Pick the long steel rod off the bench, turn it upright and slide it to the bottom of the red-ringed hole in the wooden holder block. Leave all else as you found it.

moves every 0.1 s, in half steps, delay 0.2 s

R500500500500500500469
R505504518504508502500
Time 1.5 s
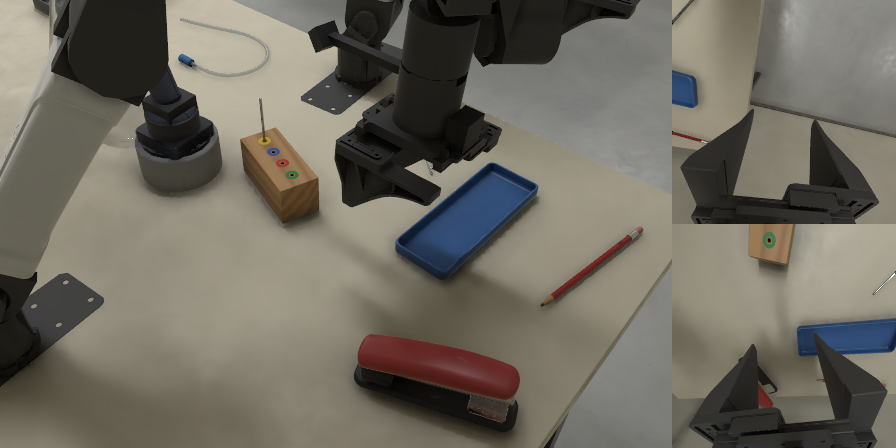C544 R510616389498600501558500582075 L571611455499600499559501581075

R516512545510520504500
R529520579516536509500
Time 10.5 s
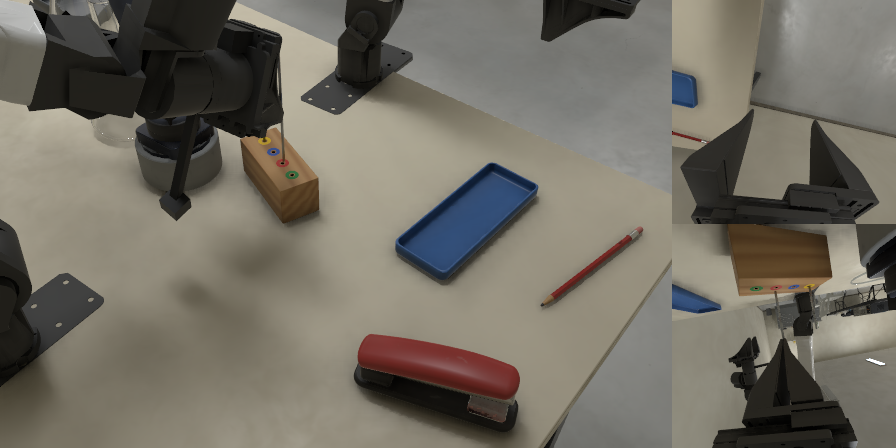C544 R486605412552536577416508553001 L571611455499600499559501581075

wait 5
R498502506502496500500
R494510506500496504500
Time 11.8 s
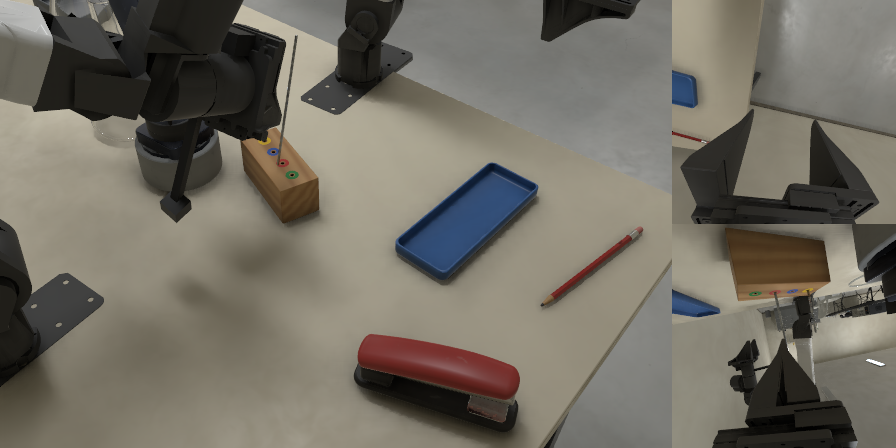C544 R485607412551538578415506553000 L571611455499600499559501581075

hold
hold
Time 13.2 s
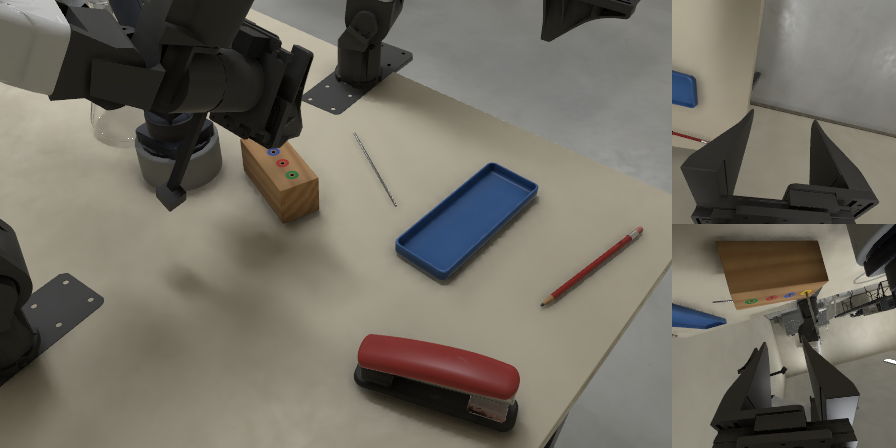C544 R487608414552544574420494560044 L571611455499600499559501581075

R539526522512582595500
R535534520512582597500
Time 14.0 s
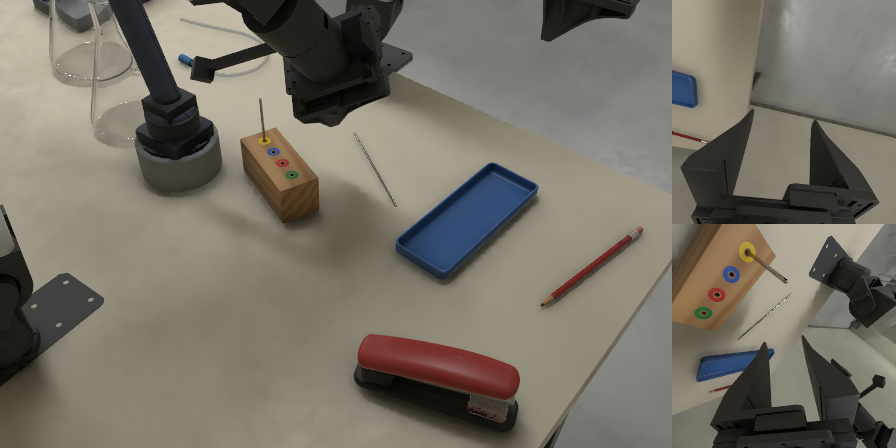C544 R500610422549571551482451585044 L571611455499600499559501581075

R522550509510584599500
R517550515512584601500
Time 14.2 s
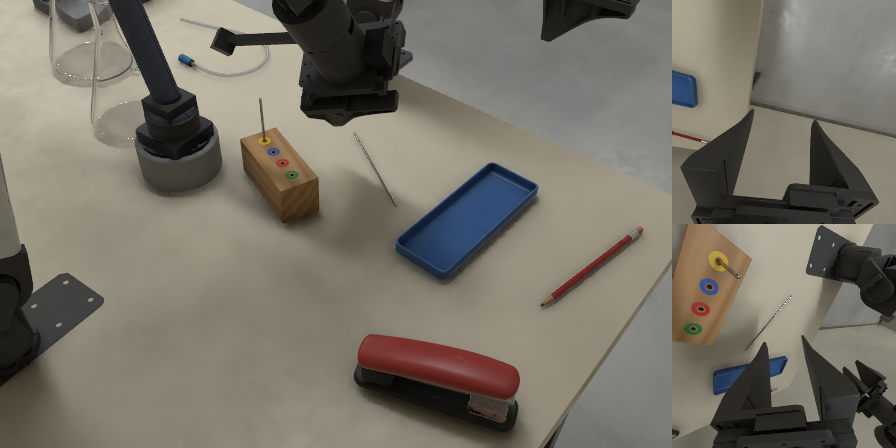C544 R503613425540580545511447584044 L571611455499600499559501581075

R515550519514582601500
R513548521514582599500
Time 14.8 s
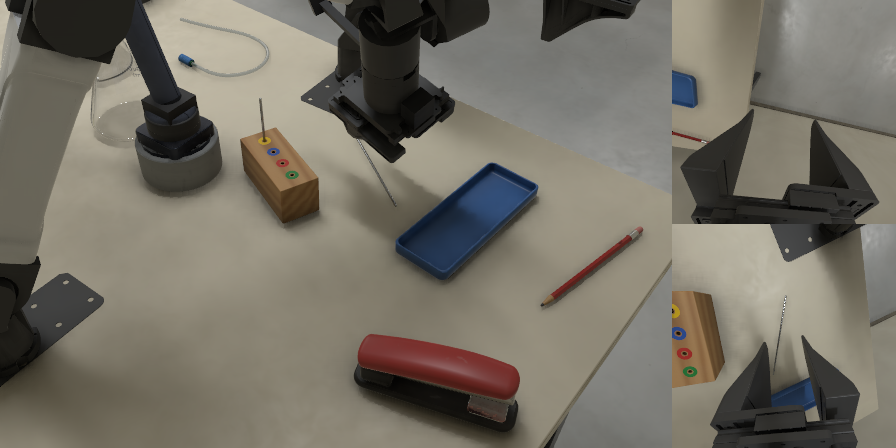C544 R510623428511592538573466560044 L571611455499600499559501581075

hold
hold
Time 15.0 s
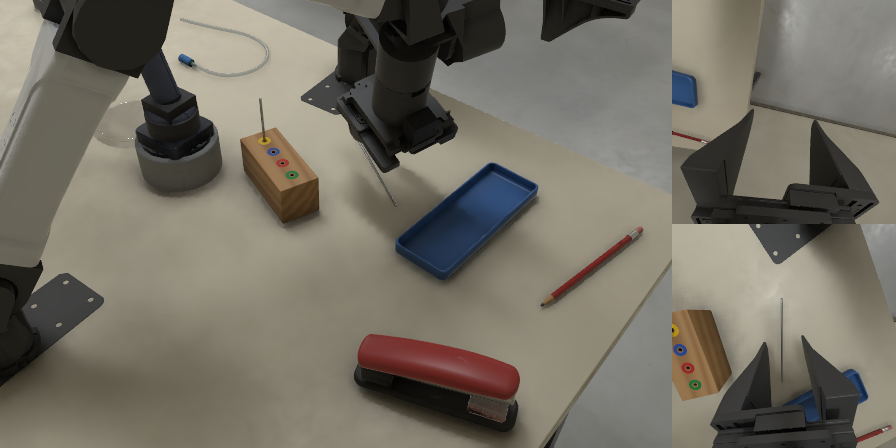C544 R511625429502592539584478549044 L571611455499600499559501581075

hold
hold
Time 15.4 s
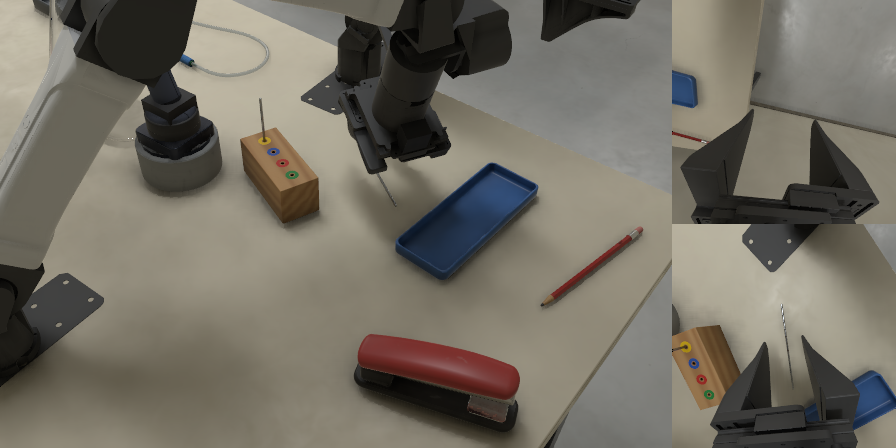C544 R510626430494591540591488540044 L571611455499600499559501581075

hold
R506528498502506506480
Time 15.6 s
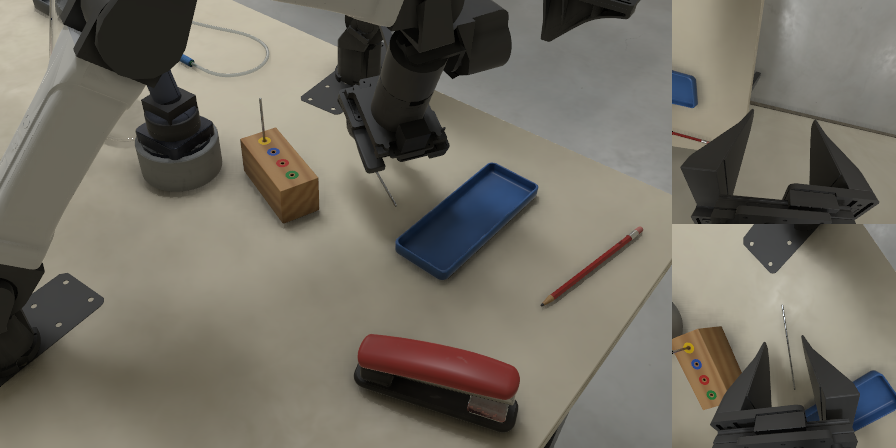C544 R510626431493591541592490538044 L571611455499600499559501581075

R506552496504506508500
R506570496504506510500
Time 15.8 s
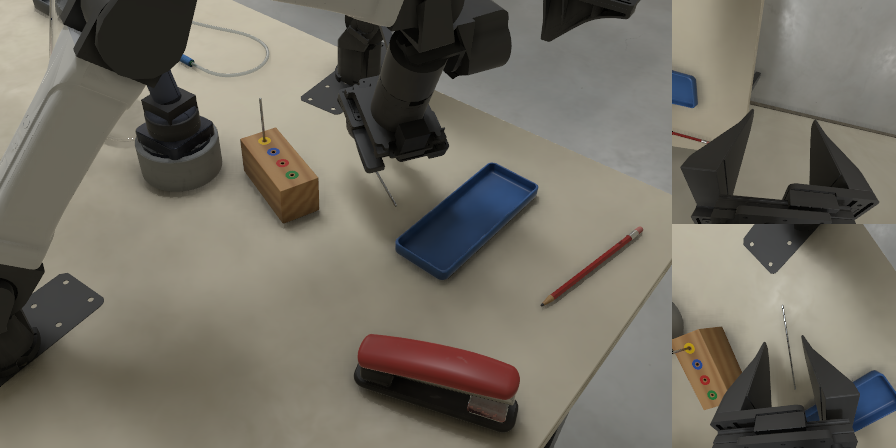C544 R510625431493591541592490538042 L571611455499600499559501581075

R504584494506508510500
R500588494
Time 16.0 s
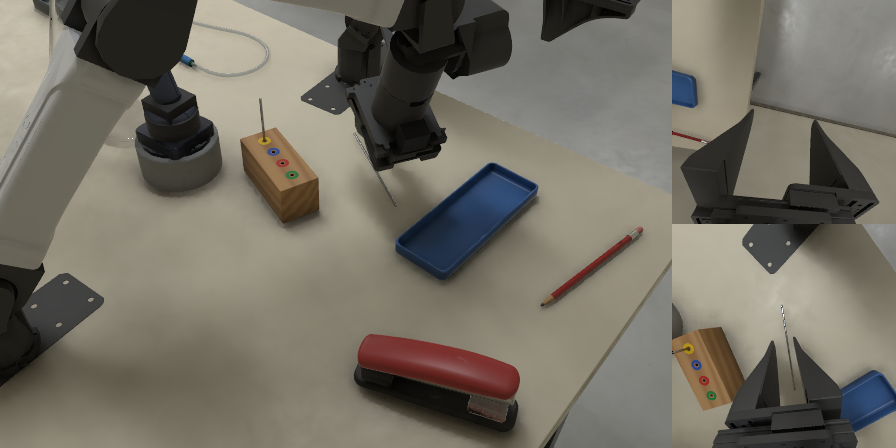C544 R510626431493591541592489538024 L571611455499600499559501581075

R500578496
R504560498
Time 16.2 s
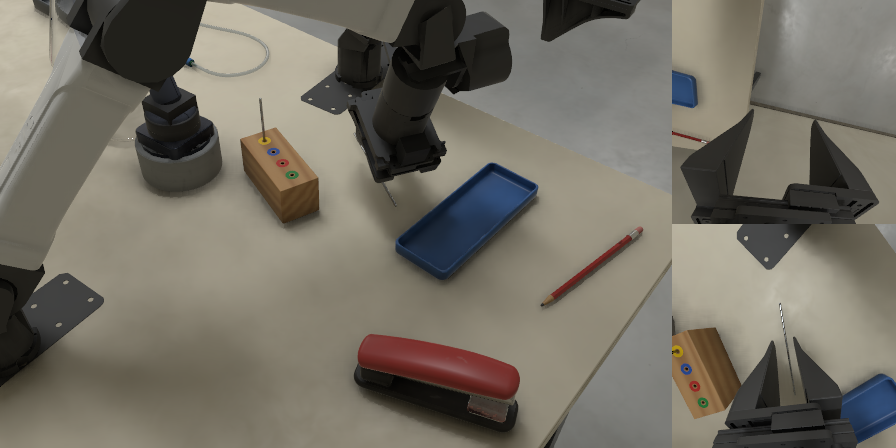C544 R510631430492591542593491537024 L571611455499600499559501581075

R508544502
R508534502
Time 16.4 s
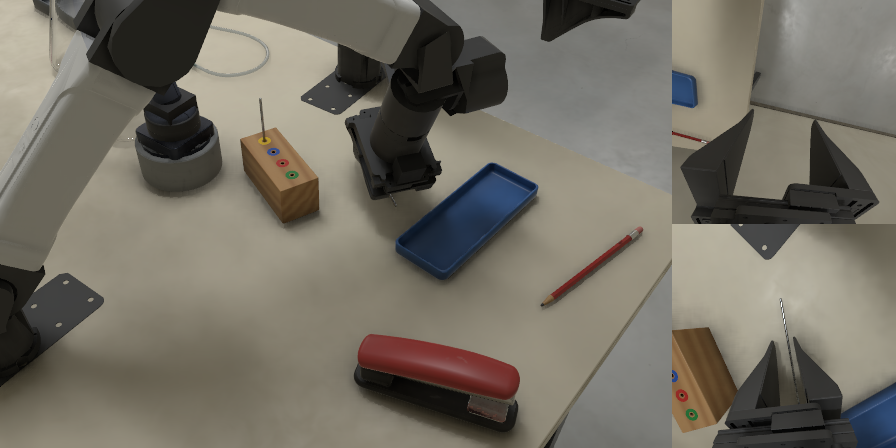C544 R510636430491590542593493536024 L571611455499600499559501581075

hold
hold
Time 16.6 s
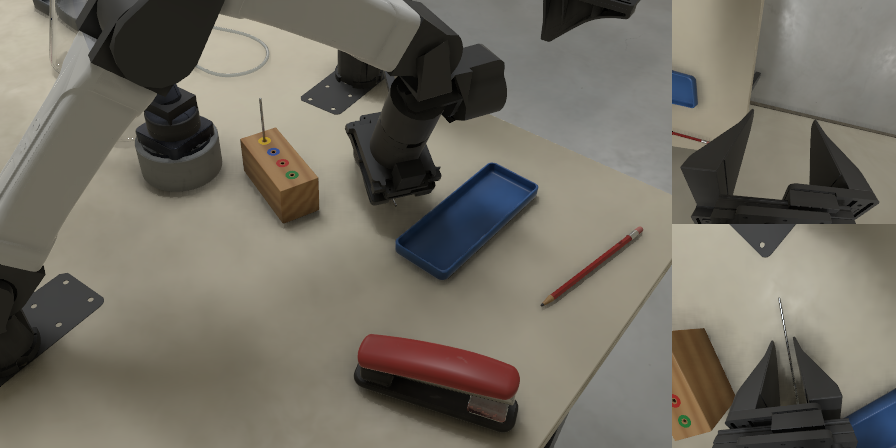C544 R510637430491590543593493536024 L571611455499600499559501581075

hold
R506532500500504502476
hold
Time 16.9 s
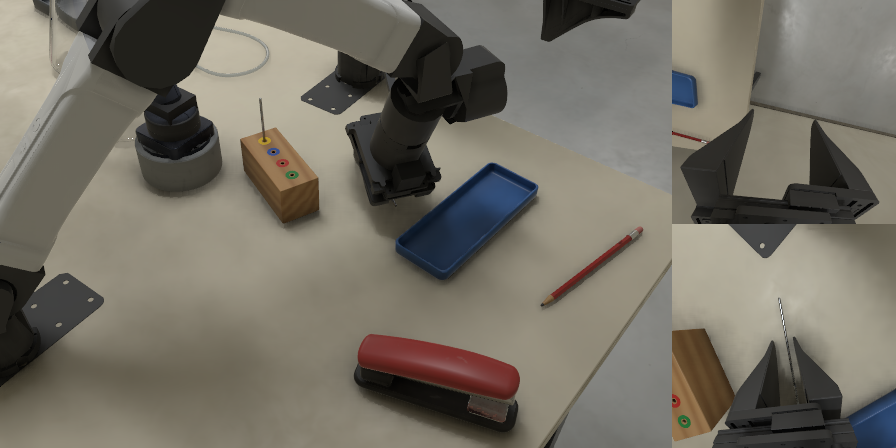C544 R510637430490590543593493536024 L571611455499600499559501581075

hold
R494532496498502508500
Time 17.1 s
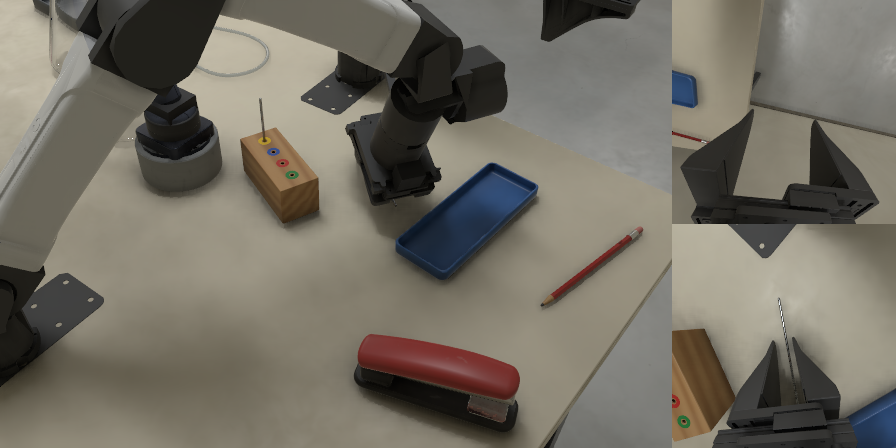C544 R511637430491590544593492536011 L571611455499600499559501581075

hold
hold
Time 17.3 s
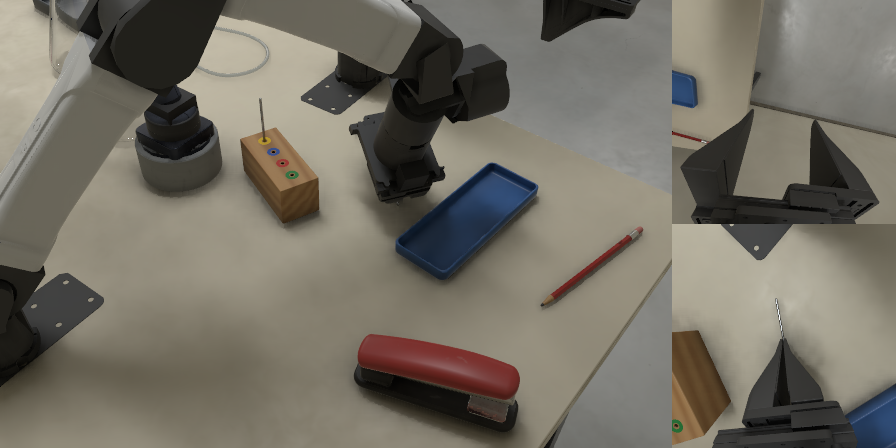C544 R511637431493589544593490535002 L571611455499600499559501581075

R496490498498498500500
R496450498496492490500
R490424490493480476500
R483404481490468460500
R481388475486456441500
R475384473485446427500
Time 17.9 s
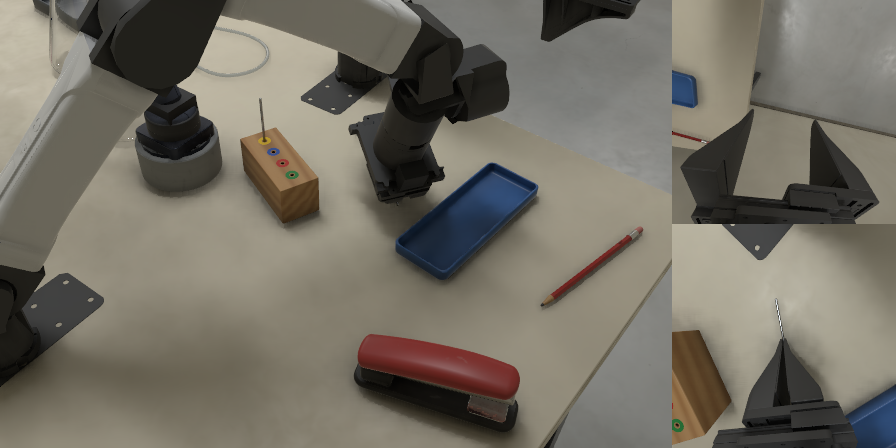C544 R511636430492590543593491537002 L571611455499600499559501581075

R463400472481440421500
R457426470475438421500
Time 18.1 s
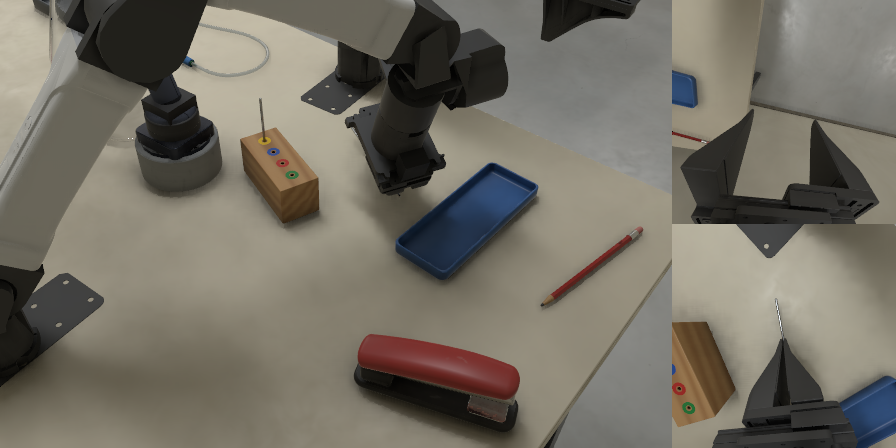C544 R510630429497591541589484542002 L571611455499600499559501581075

R461442468473436419500
R467446467473436417500
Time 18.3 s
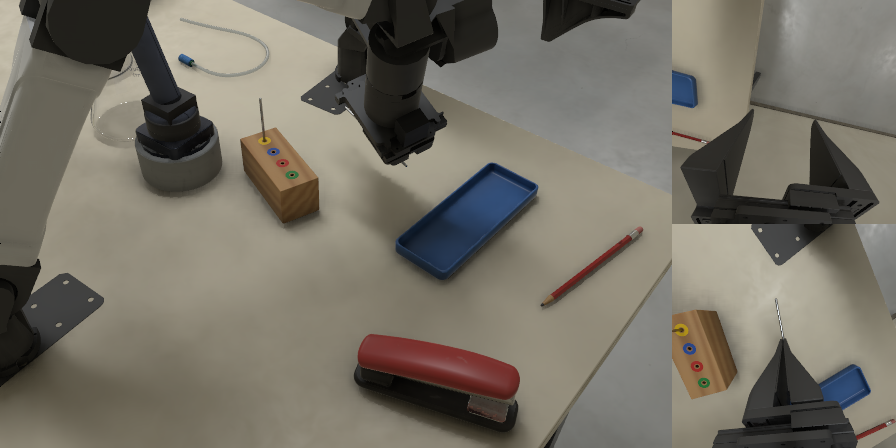C544 R509623428505591541583474549002 L571611455499600499559501581075

R475442467476436413500
R479440469476436411500
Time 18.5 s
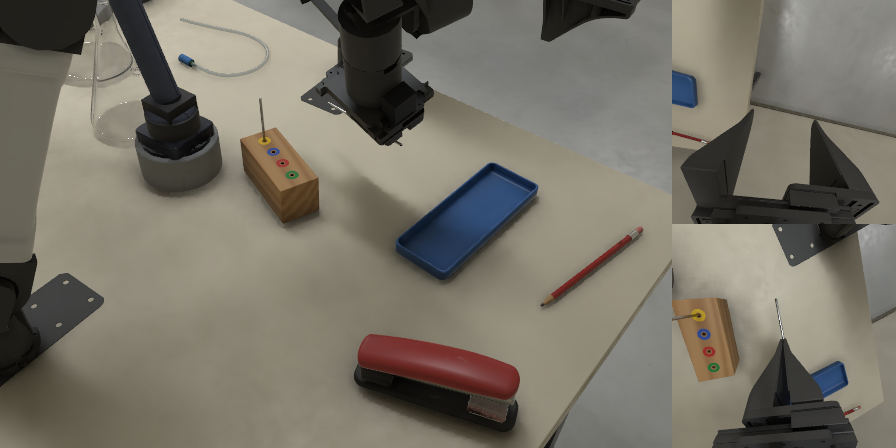C544 R504617426516591537568463563002 L571611455499600499559501581075

R479444471478436411500
R477448473476436411500
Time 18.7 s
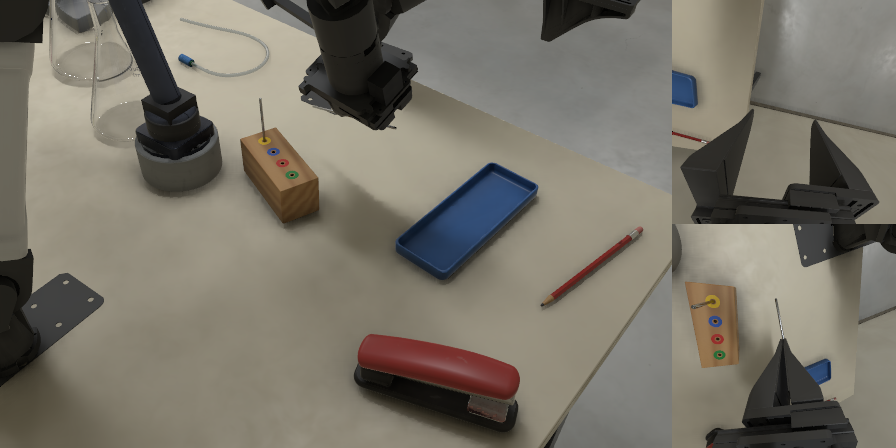C544 R502615425523591536557458570002 L571611455499600499559501581075

R477452473476436411500
R475452473476436411500
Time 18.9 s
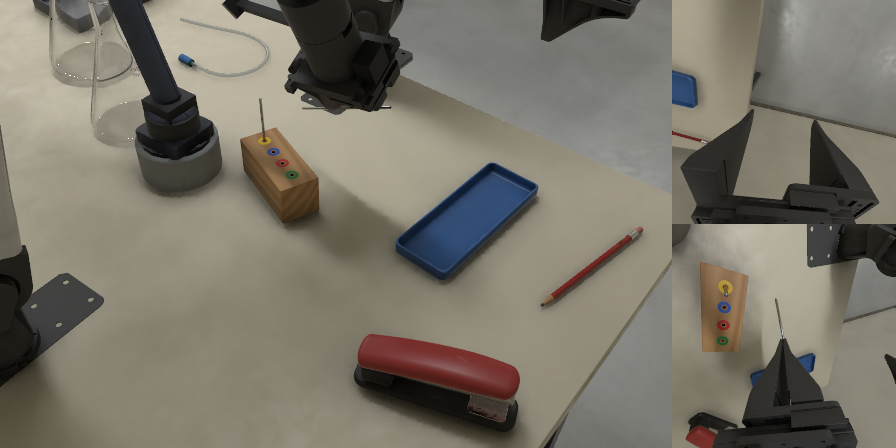C544 R499610422536586536535452580002 L571611455499600499559501581075

R475454475478436411500
R475458475478436409500
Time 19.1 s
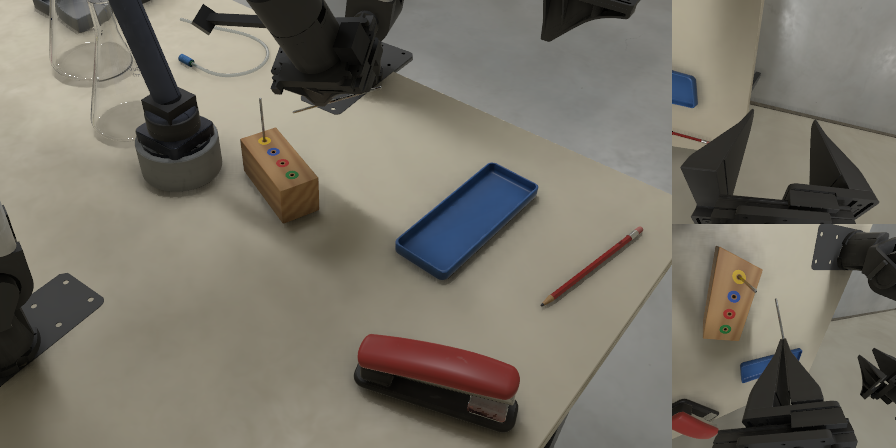C544 R496608420545581537516451586002 L571611455499600499559501581075

R475462477478436409500
R473468477478436409500
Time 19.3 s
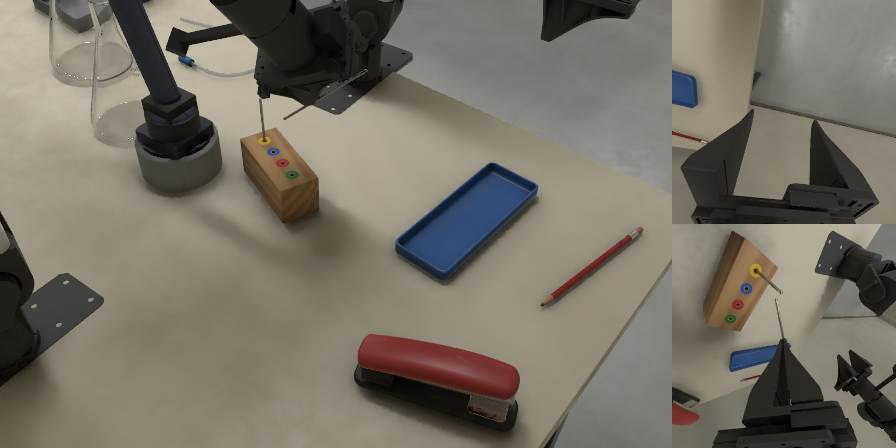C544 R494606418551576539502453588002 L571611455499600499559501581075

R473472479478436411500
R475476483478438411500
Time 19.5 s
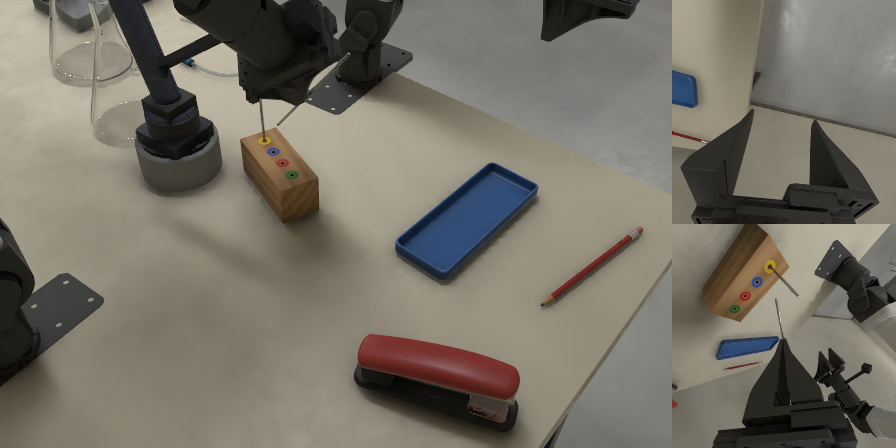C544 R490604416560566545478460589002 L571611455499600499559501581075

R476486491479440417500
R478498499481444423500
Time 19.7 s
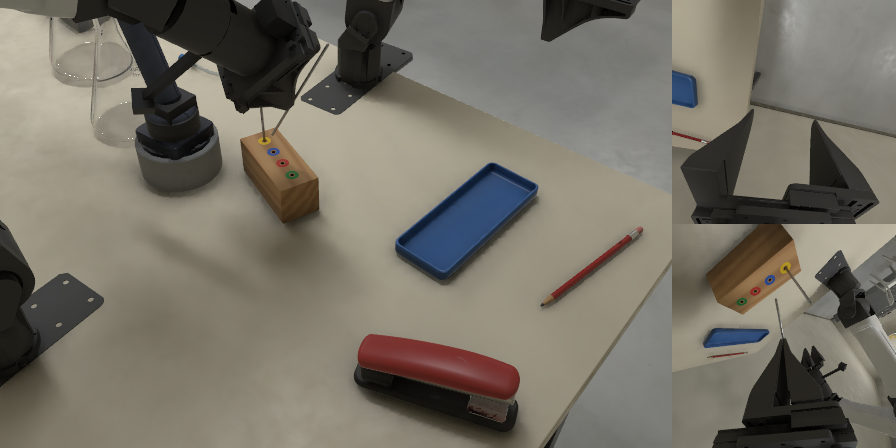C544 R488603413565558550461469587002 L571611455499600499559501581075

R486510507487454437500
R492518512490464452500
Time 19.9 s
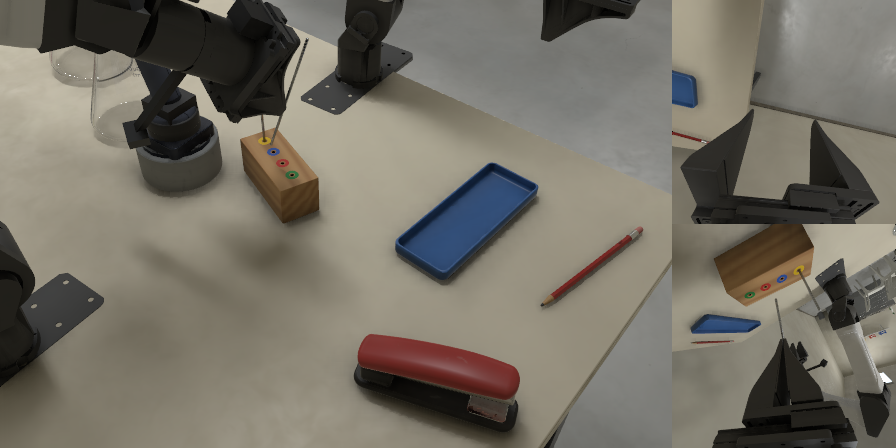C544 R486603411568549555447481583002 L571611455499600499559501581075

R497510516
R501498516
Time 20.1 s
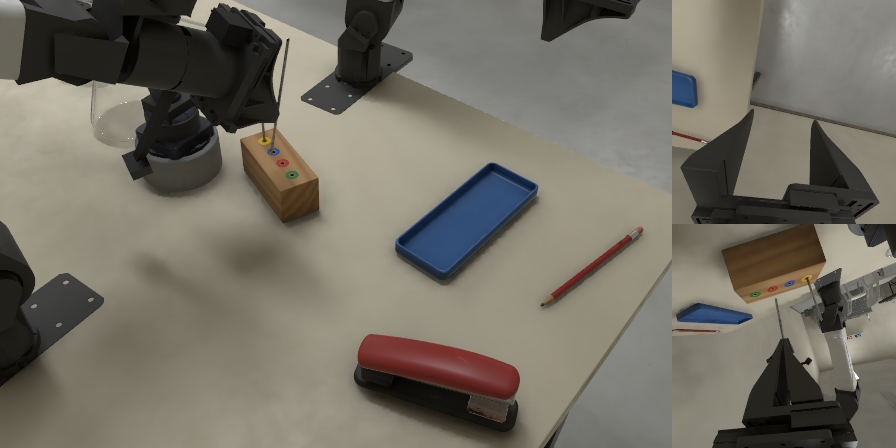C544 R484604410568543560437492577002 L571611455499600499559501581075

hold
hold
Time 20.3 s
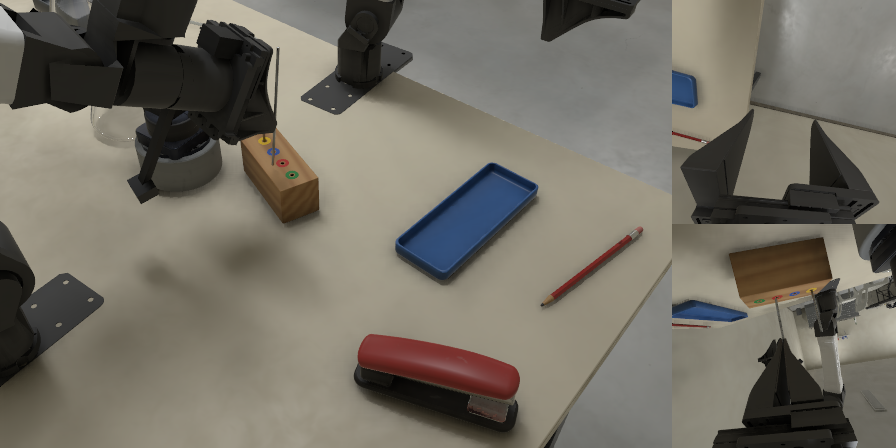C544 R484607410567540562433498574002 L571611455499600499559501581075

hold
hold
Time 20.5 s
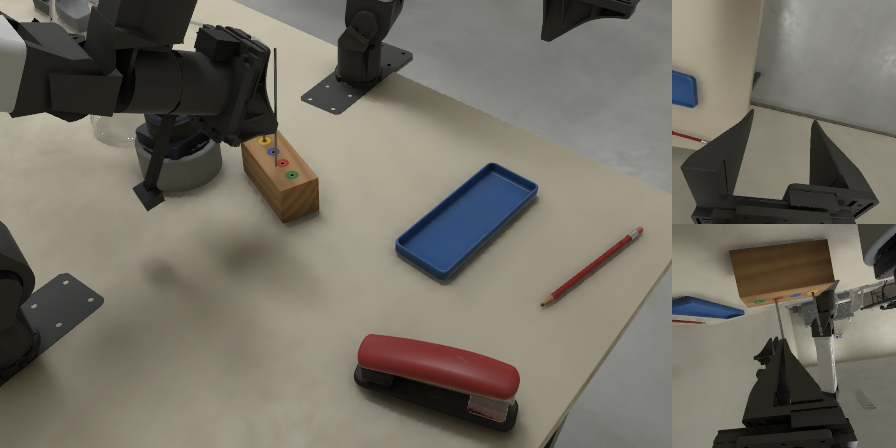C544 R484607411567537564430502572002 L571611455499600499559501581075

hold
hold
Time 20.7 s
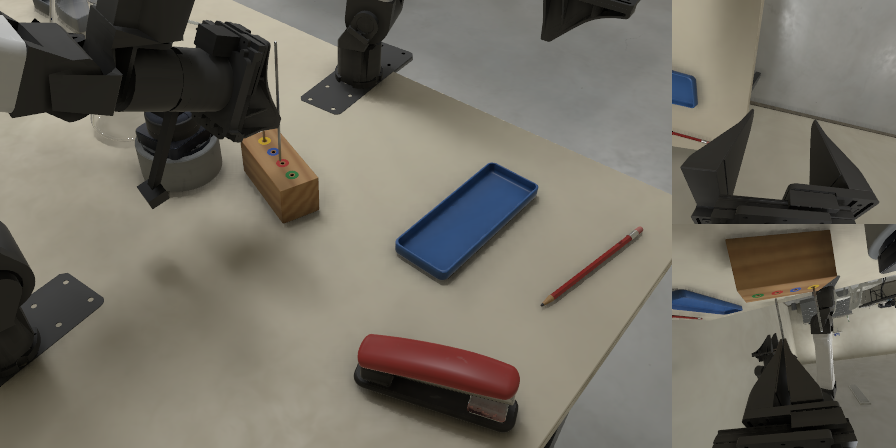C544 R484606411568535565430503571002 L571611455499600499559501581075

R497504512502494498500
R501506518
R503508520502492500500
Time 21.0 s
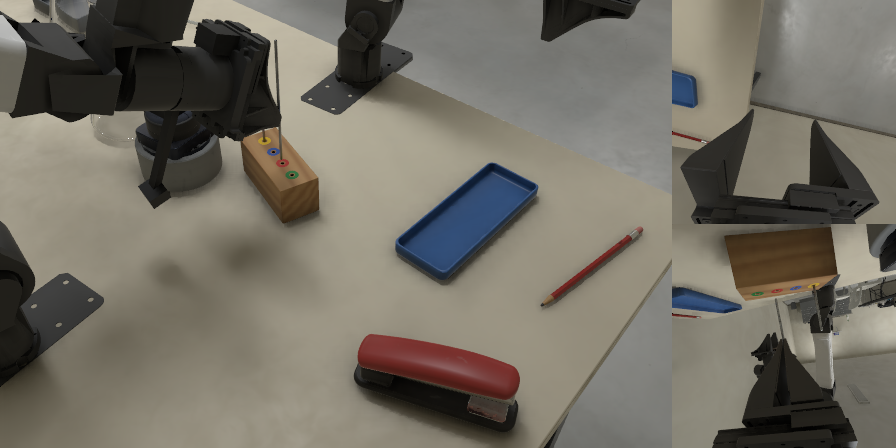C544 R485605411568535565430503571002 L571611455499600499559501581075

R501508518502494500500
R499506514502494500500
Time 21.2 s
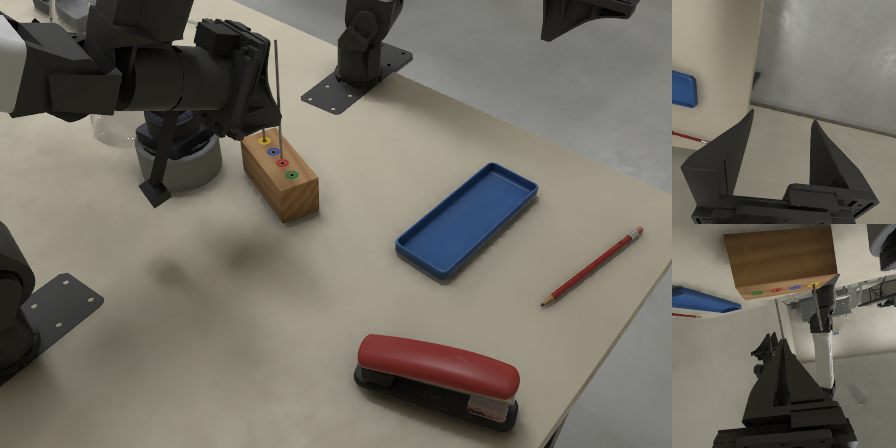C544 R485605412568534565430503571002 L571611455499600499559501581075

hold
hold
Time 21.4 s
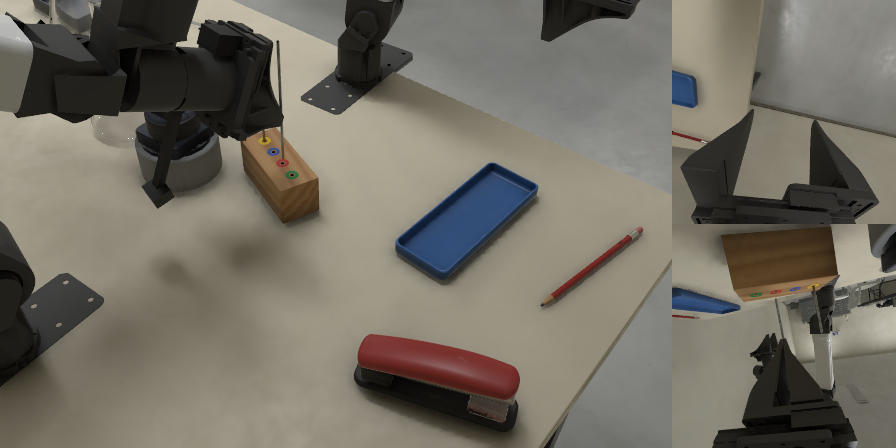C544 R485606412567535565429503571002 L571611455499600499559501581075

hold
hold
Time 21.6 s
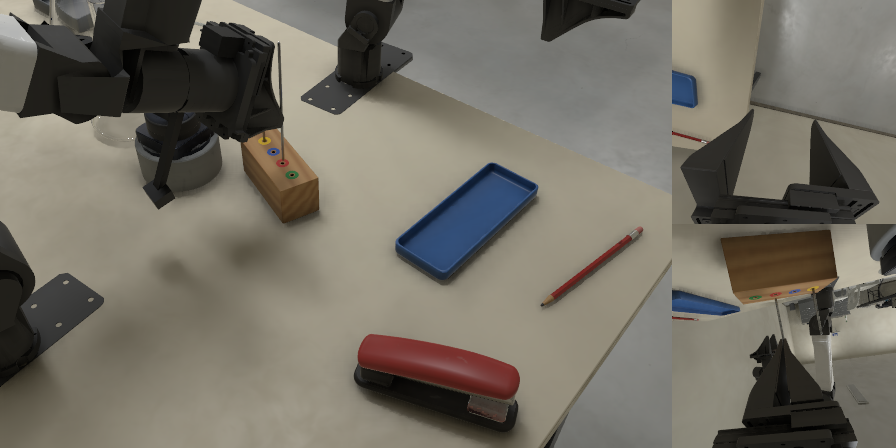C544 R485607413567535566429503570002 L571611455499600499559501581075

hold
R500506506500498502500
R500514504498498504500
R500520504496498506500
R500524504494498506500
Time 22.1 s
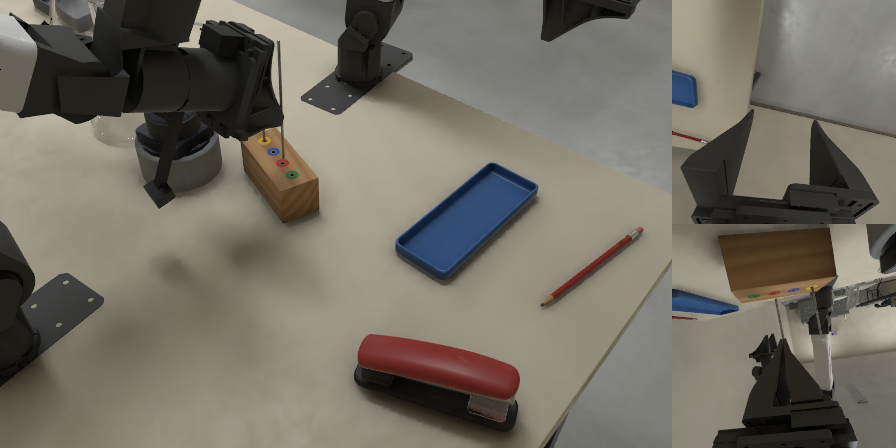C544 R485606413566535566429503570002 L571611455499600499559501581075

R500520504
hold
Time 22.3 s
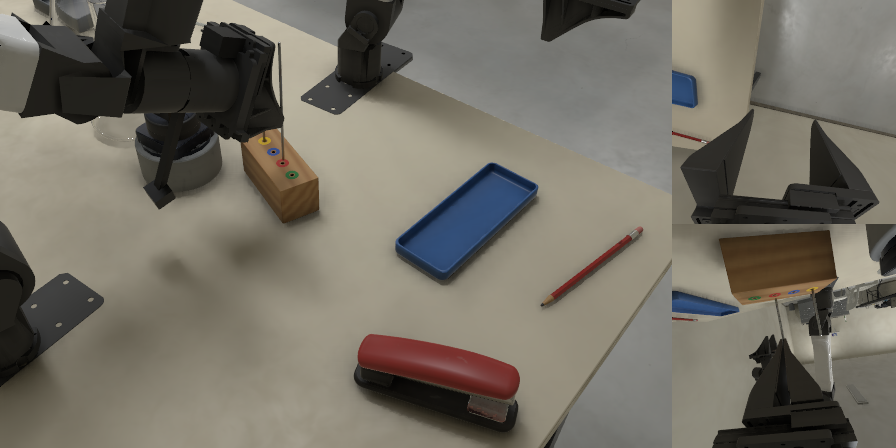C544 R485607413566536566429503570002 L571611455499600499559501581075

hold
hold
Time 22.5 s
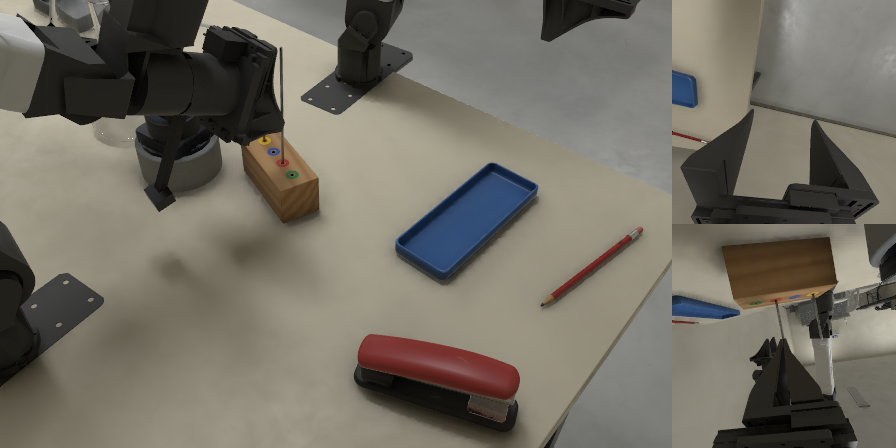C544 R485608413566537566429502570002 L571611455499600499559501581075

hold
hold
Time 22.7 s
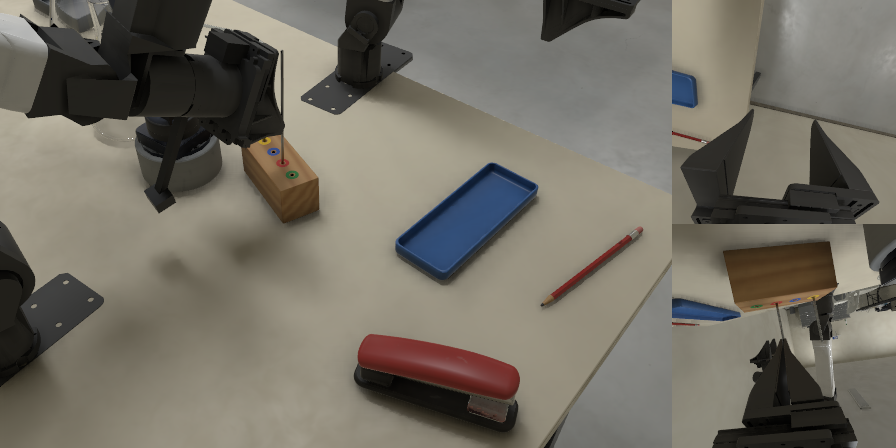C544 R485609413565538565429502570002 L571611455499600499559501581075

hold
R498506500502500496500
R496508496504502490500
R496518496505502488500
R494530494505502486500
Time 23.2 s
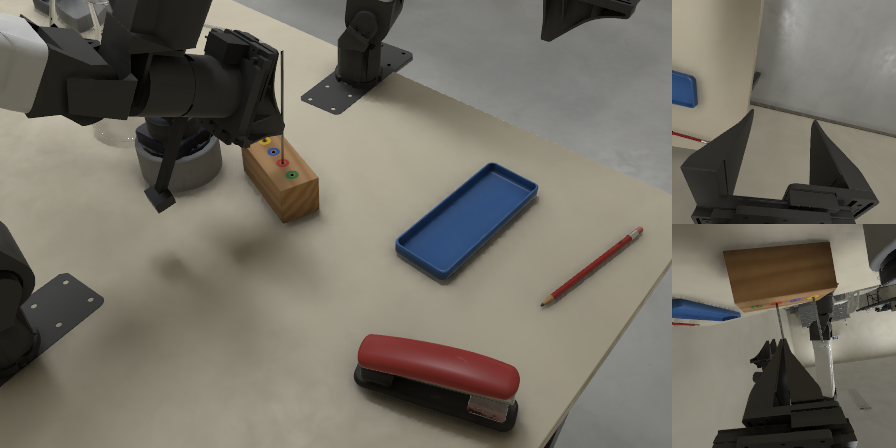C544 R485609413566538565429502570002 L571611455499600499559501581075

R494534494
R496536496502500490500
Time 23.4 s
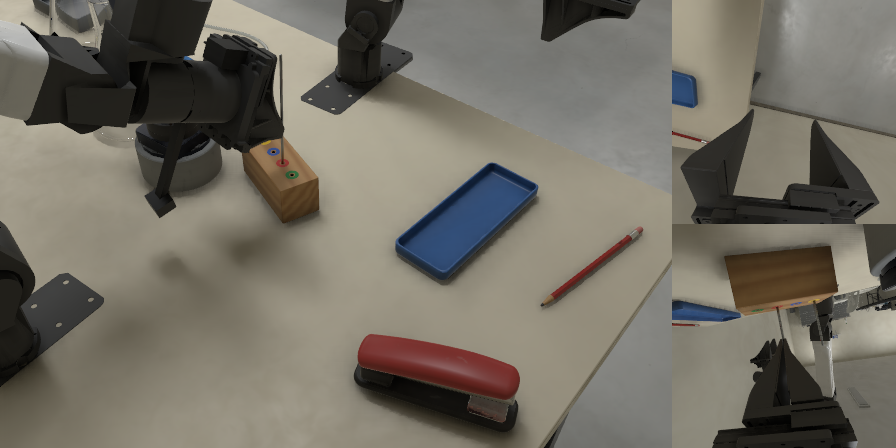C544 R485611413566537565429503570002 L571611455499600499559501581075

R500536498
R502536500
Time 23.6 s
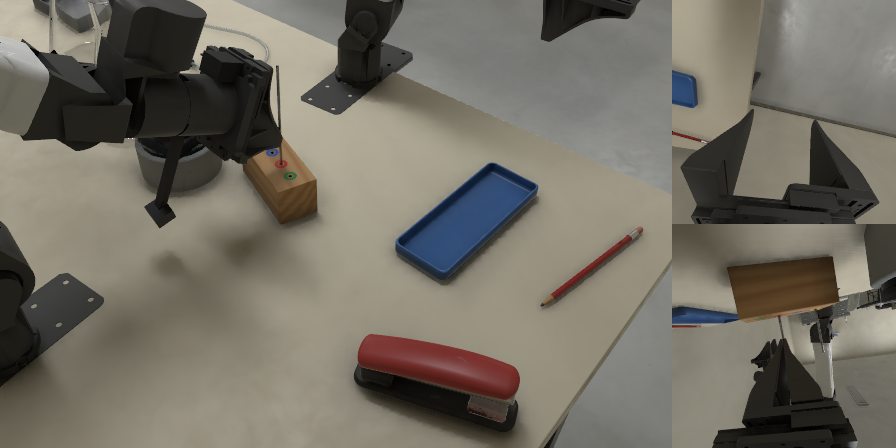C544 R484614412567535565429504571002 L571611455499600499559501581075

R504532500
R504526500
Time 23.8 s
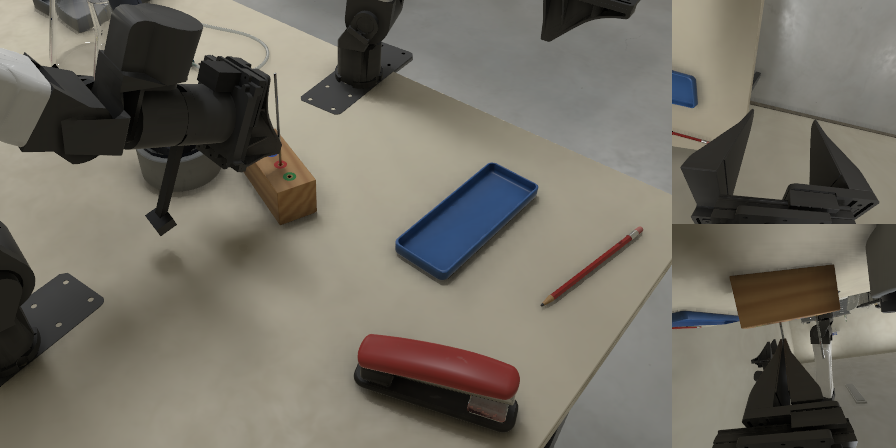C544 R484616412567534566429504571002 L571611455499600499559501581075

R504516500500500496500
R500516498
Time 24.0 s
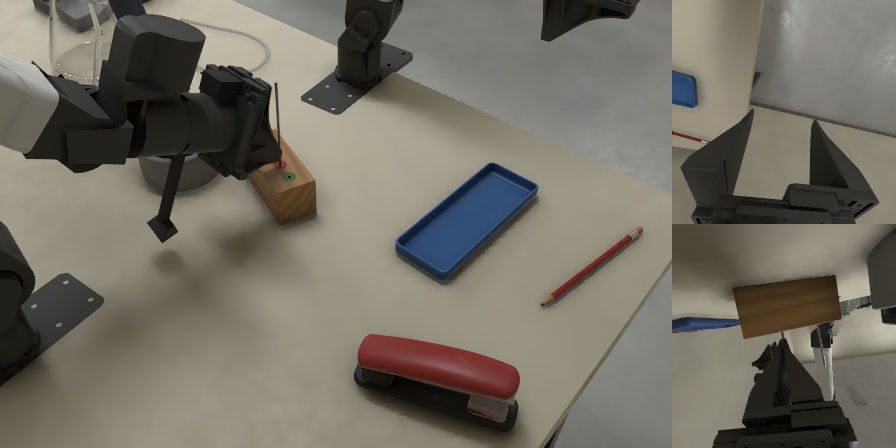C544 R484618412567534566429504571002 L571611455499600499559501581075

hold
hold
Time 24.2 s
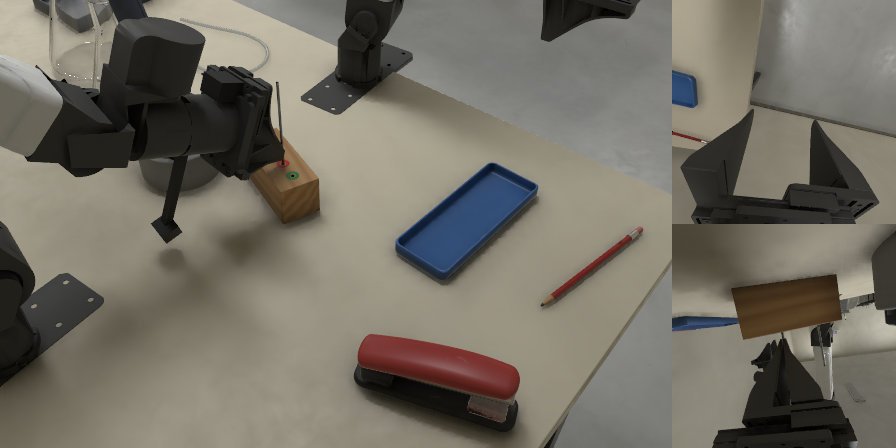C544 R485618412568532566429504571002 L571611455499600499559501581075

R498508496498500500516
R500500496500500500500
